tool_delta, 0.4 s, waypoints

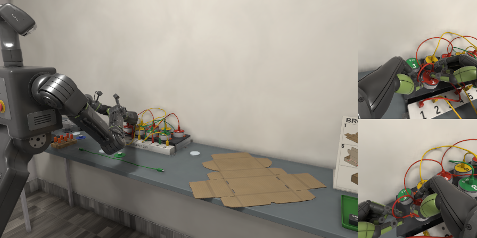R -307 421 1536, -37 57 74, 90 1 44, 10, tips 15 29 124, 15 64 125, 7 43 74, -10 40 66, -21 39 59. L -369 430 1550, 59 74 -33, -50 1 -87, 0, tips 15 -38 125, 16 -53 126, 6 -45 62, -11 -43 56, -22 -42 51. Base. Camera 1339, 0 26 97, 100 0 0

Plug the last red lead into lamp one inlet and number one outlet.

R501501502500500500494t500505500i500497500m500500500r500500501l500500500 L500500500t502481493i504518493m500500500r500500500l501501501 B500500500
